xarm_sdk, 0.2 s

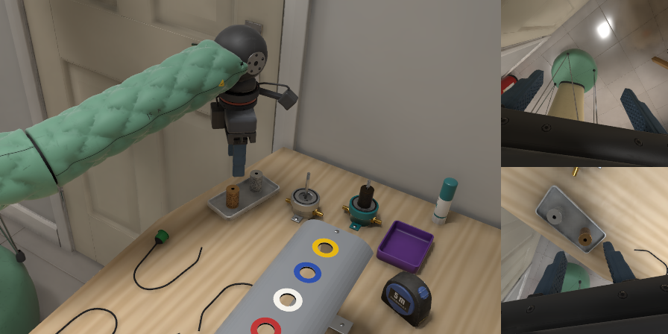R 821 -402 112, 0 0 -100, 0 -100 0, 52. L 444 -15 365, 0 0 -100, 0 -100 0, 110. Camera 694 -1196 710, 15 78 -61, 99 -16 4
right.set_servo_cartesian([821.3, -401.6, 111.7, -179.9, -0.1, -0.2])
right.set_gripper_position(402)
left.set_servo_cartesian([444.2, -15.2, 365.0, -179.9, 0.1, 0.0])
left.set_gripper_position(850)

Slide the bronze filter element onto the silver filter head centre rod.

right.set_servo_cartesian([819.7, -401.8, 113.7, -179.9, -0.1, -0.2])
left.set_servo_cartesian([444.1, -15.3, 365.0, -180.0, 0.1, 0.0])
